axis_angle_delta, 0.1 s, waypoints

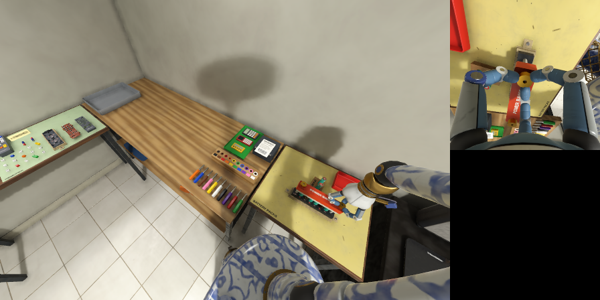R 449 -55 891, 1 -1 -100, -95 30 -1, 20, tips 0 -19 132, 17 8 132, -14 8 132. Base. Camera 2 196 1504, 51 38 -77, 59 -81 0

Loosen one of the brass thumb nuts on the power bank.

position: 0.0 -0.1 0.0; rotation: 0.00 0.00 1.00 11.7; gripper: 0.5; thumb: 0.0 1.0 -0.6; index: -1.2 -1.1 -1.0; middle: 1.3 -0.5 -1.0
base: 0.0 0.1 0.0
